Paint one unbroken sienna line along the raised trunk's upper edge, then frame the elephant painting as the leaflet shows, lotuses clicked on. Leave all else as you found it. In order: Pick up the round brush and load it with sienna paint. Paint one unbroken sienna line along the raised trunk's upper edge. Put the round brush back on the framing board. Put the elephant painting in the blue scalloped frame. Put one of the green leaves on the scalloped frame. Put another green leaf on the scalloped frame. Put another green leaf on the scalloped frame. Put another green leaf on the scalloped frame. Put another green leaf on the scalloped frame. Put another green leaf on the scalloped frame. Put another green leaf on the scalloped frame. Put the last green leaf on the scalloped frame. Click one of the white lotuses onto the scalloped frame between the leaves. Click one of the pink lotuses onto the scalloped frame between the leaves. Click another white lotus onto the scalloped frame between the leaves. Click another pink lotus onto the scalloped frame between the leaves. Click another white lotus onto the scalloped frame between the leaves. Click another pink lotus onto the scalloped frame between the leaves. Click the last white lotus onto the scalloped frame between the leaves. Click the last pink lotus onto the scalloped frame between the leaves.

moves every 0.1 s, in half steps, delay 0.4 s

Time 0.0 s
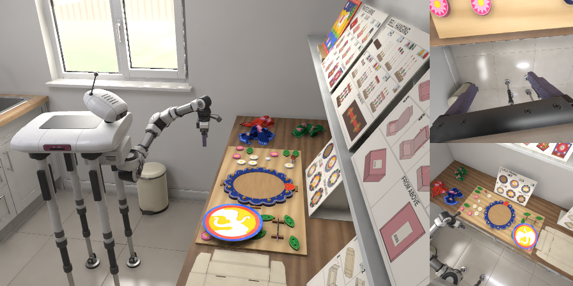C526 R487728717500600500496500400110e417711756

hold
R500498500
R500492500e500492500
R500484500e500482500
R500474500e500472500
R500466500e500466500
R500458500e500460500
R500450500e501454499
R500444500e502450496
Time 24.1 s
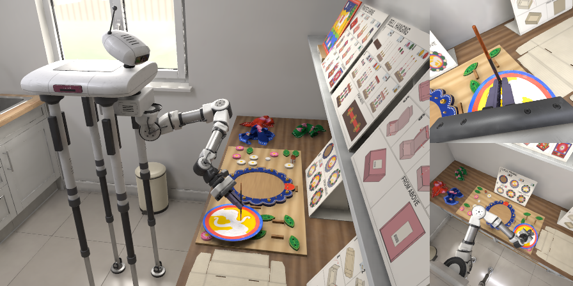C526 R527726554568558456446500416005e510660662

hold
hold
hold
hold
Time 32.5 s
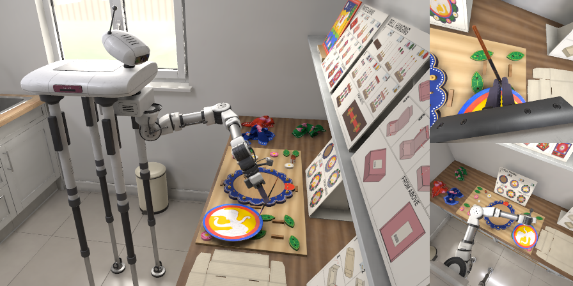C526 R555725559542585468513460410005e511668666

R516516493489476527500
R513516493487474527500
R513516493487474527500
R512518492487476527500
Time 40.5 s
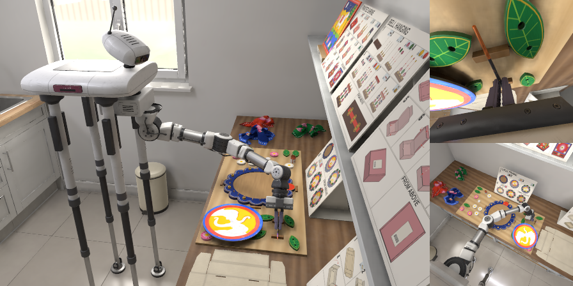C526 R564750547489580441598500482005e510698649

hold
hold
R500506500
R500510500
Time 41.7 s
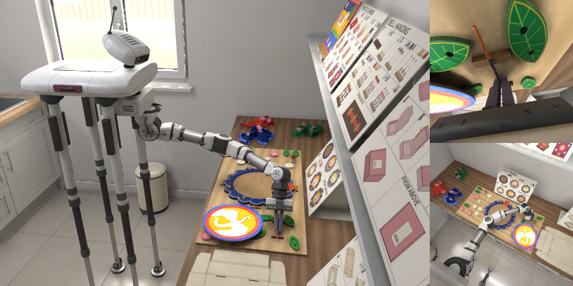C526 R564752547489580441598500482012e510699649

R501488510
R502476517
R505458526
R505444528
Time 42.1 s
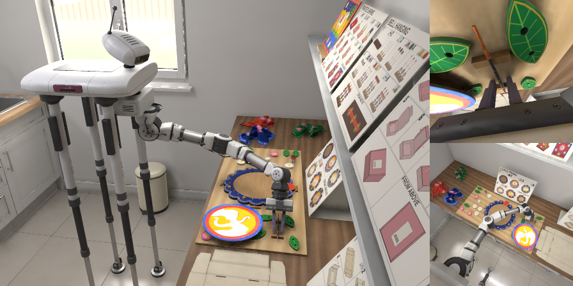C526 R564752547489580441598500482022e510699649

R505432520
R501430510
R500440503
R499456501
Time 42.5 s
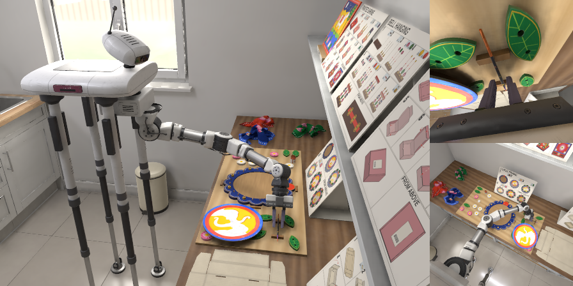C526 R565746551489580441598500482022e511696654

R500476500
hold
hold
hold
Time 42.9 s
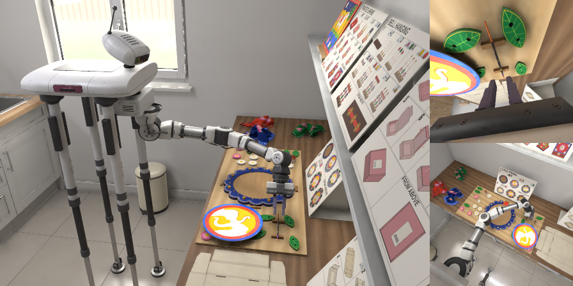C526 R565735553489580441598500482022e512691656

hold
hold
hold
hold
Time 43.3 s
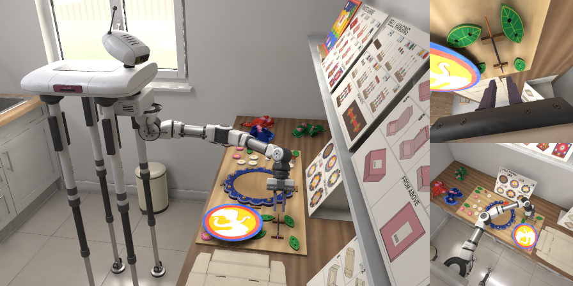C526 R565732553489580441598500482022e512690656

hold
hold
hold
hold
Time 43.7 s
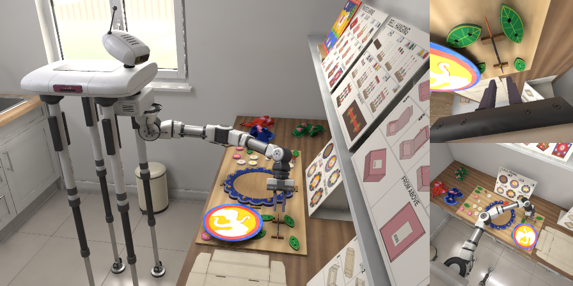C526 R565732553489580441598500482022e512690656

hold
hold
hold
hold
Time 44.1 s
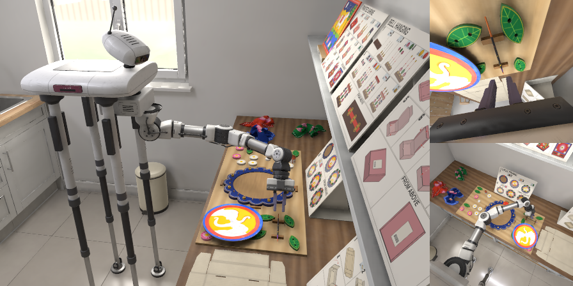C526 R565732553489580441598500482022e512690656

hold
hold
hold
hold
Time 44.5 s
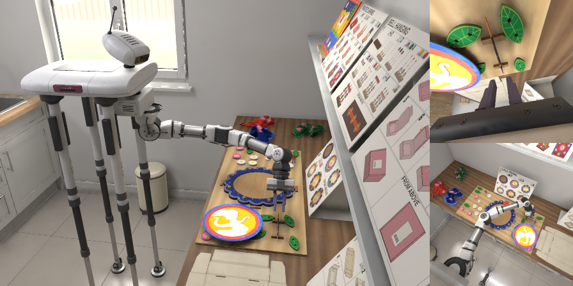C526 R565732553489580441598500482022e512690656

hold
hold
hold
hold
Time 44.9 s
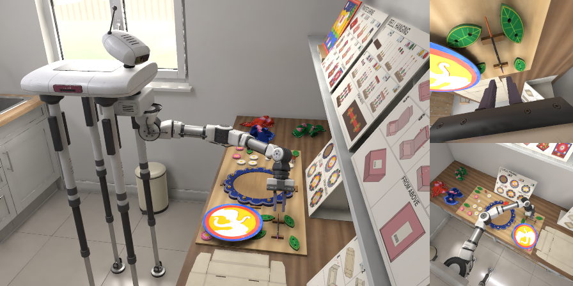C526 R565732553489580441598500482022e512690656

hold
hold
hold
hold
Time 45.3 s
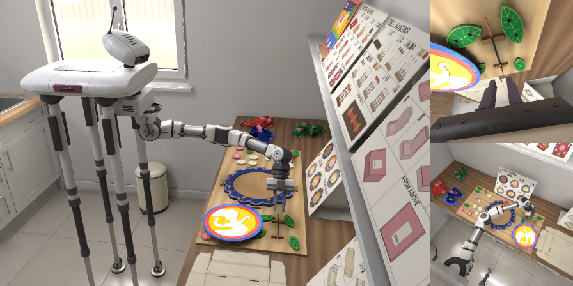C526 R565732553489580441598500482022e512690656

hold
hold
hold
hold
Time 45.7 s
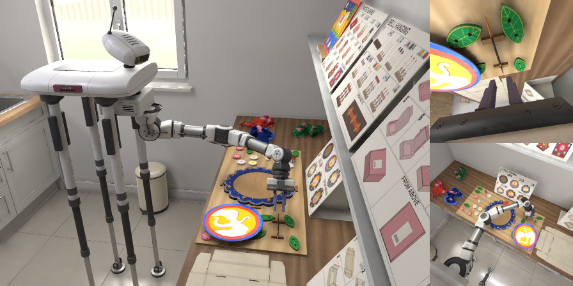C526 R565732553489580441598500482022e512690656

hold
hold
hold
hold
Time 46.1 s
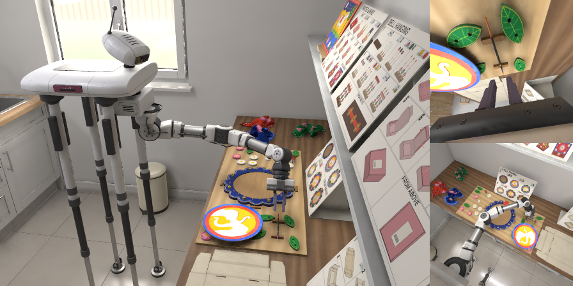C526 R565732553489580441598500482022e512690656

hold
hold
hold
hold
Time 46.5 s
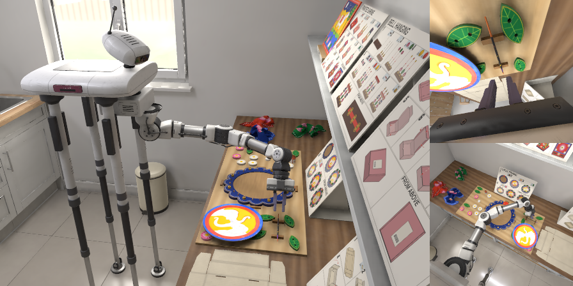C526 R565732553489580441598500482022e512690656

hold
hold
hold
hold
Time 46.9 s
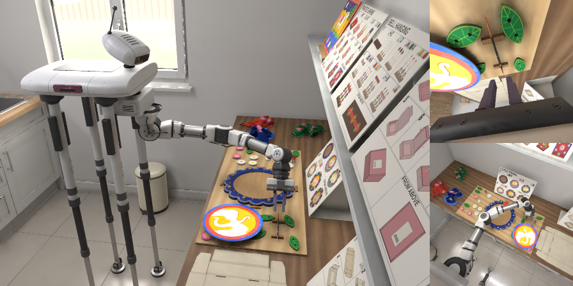C526 R565732553489580441598500482022e512690656

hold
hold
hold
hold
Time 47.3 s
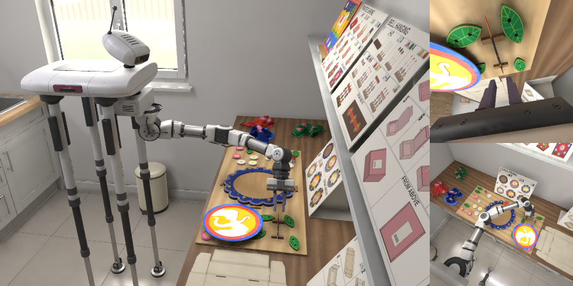C526 R565732553489580441598500482022e512690656

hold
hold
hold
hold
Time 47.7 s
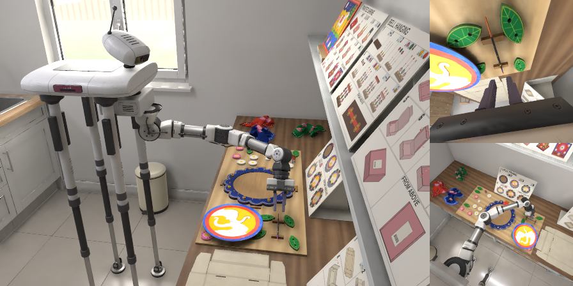C526 R565732553489580441598500482022e512690656

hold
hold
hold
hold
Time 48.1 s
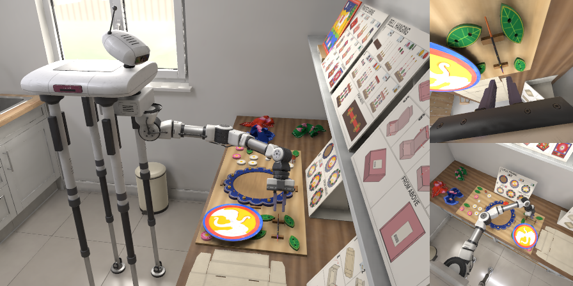C526 R565732553489580441598500482022e512690656

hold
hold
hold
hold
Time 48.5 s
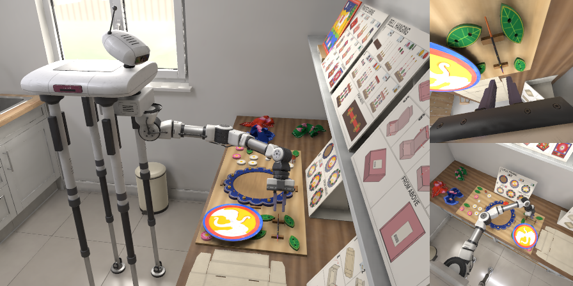C526 R565732553489580441598500482022e512690656

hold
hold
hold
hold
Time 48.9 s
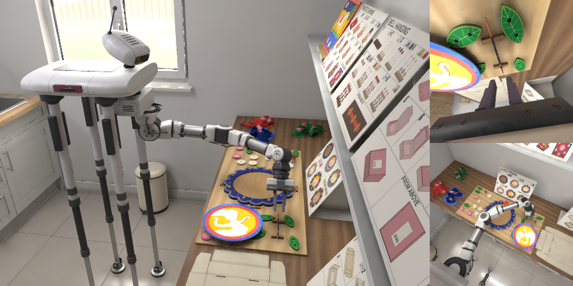C526 R565732553489580441598500482022e512690656

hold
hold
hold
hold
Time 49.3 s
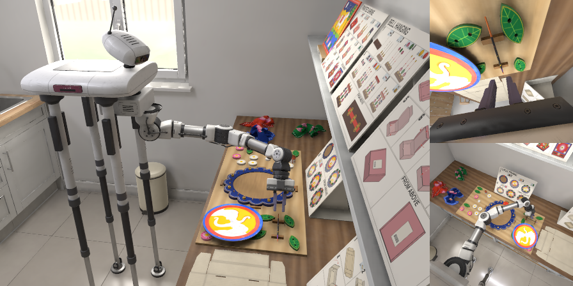C526 R565732553489580441598500482022e512690656

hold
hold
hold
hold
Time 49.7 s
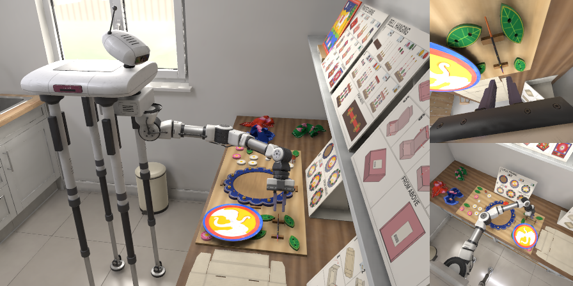C526 R565732553489580441598500482022e512690656

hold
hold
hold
B498499500
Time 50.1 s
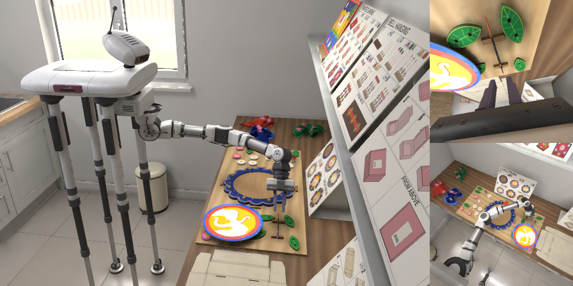C526 R565732553489580441598500482022e512690656

B491495500
R500500500 B479489500
B467481500
B456475500
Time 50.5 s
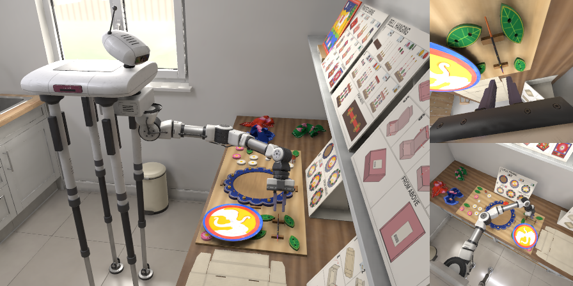C526 R565732553489580441598500482022e512690656

B448470500
B443468499
B442467499
B444468500
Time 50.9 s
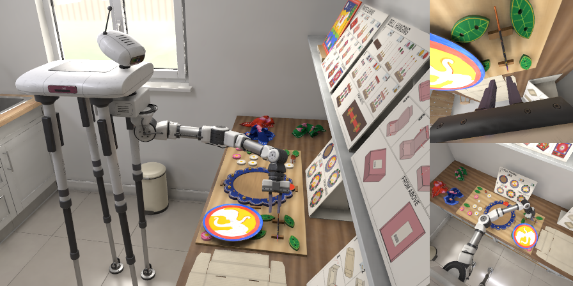C526 R558732551489580441598500482022e504690653

B448471500
B455475500
B465480500
B477487500
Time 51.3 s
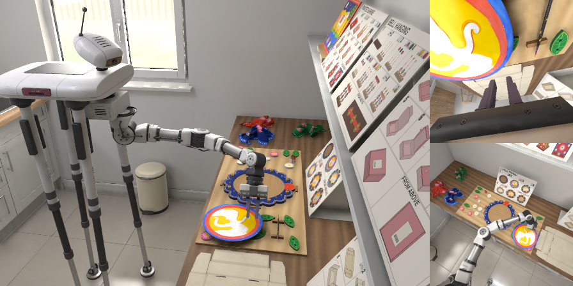C526 R530732540489580441598500482022e474690643

B490494500
hold
hold
hold
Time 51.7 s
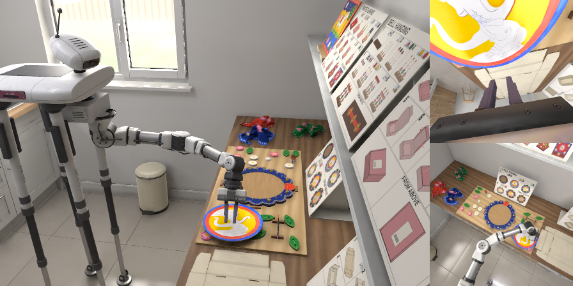C526 R511731534490580441598500482022e457690637

hold
hold
hold
hold
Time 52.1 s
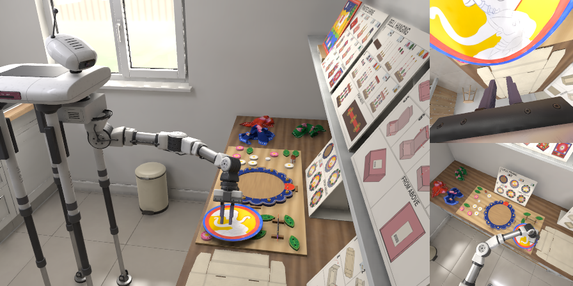C526 R510732534489580441598500482022e457690637

hold
hold
hold
hold
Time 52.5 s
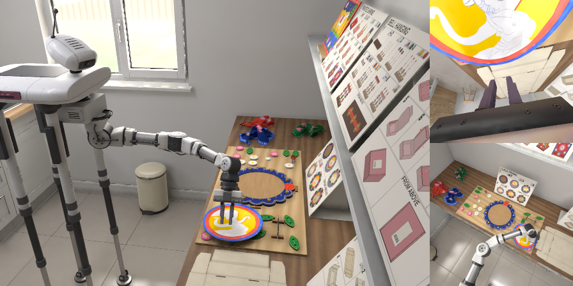C526 R510732534489580441598500482022e457690637

hold
hold
hold
hold
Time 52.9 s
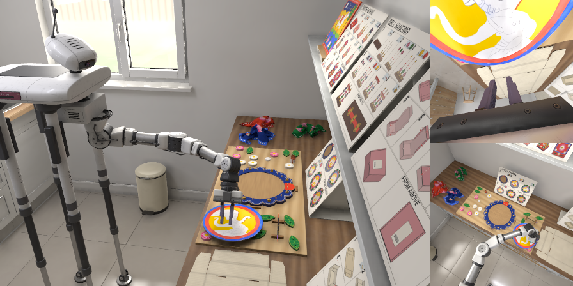C526 R510732534489580441598500482022e457690637

Re503484500
Re504466502
Re503448506
Re503450503
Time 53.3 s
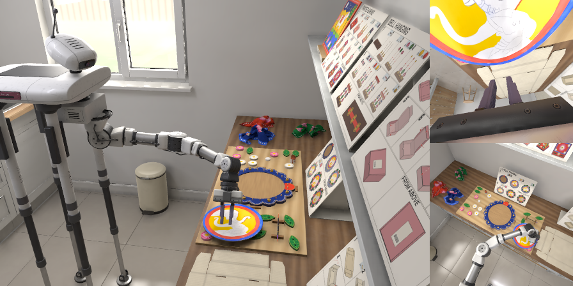C526 R510732534489580441598500482022e457690637

hold
hold
R496500501496496501500
R493498504491490505500
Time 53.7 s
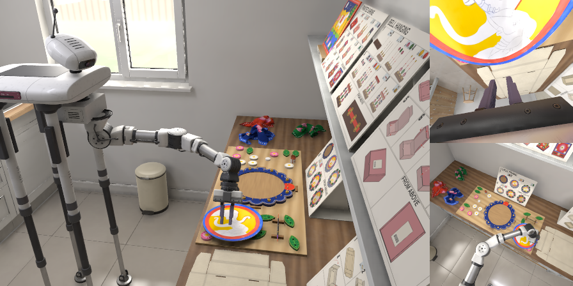C526 R510732534489580441598500482022e457684637

R490498507484482510500
R486498508478478512500
R481498509474474514500
R480496511473472515500
